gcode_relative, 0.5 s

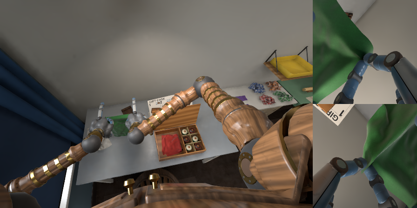R 542 43 365, 76 -1 -65, 1 100 0, 0, tips 0 -8 179, 116 0 177, 0 10 179, -116 0 177. L 544 249 365, 77 -1 -64, 1 100 0, 0, tips 0 10 178, 115 0 177, -2 -9 180, -115 0 177. Base. Camera 106 -11 1125, 55 -11 -83, -19 -98 0

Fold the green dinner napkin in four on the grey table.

T1 G91 G1 X-1.7 Y0.0 Z-9.2 A0.1 B0.2 C-0.2 S0.0
T2 G91 G1 X-1.6 Y-0.2 Z-8.9 A-0.1 B0.6 C-0.1 S0.5
